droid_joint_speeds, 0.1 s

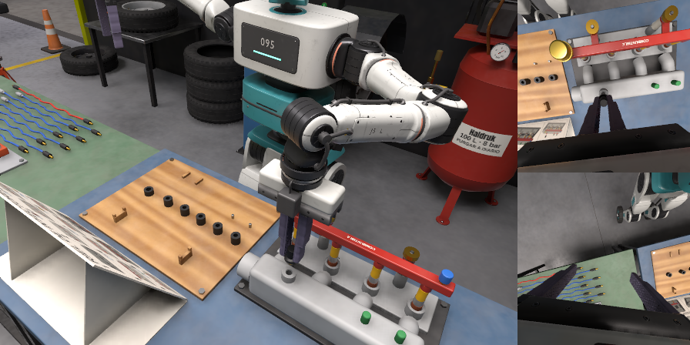R joints 166 73 -138 97 -69 114 -145, 350 -460 308, 0 0 -100, 26 97 0, 128. L joints 93 56 -82 77 89 -101 29, 521 399 153, 0 0 -100, -13 99 0, 17. Torso joints 386. Base. Camera 897 636 651, -61 -53 -60, -67 74 4

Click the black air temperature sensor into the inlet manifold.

[0.00, -0.01, 0.00, 0.00, 0.00, 0.00, 0.00, 0.00, -0.17, 0.03, -0.02, 0.05, -0.05, 0.17, 0.02, 1.00, 0.000, 0.000, 0.000, 0.00]
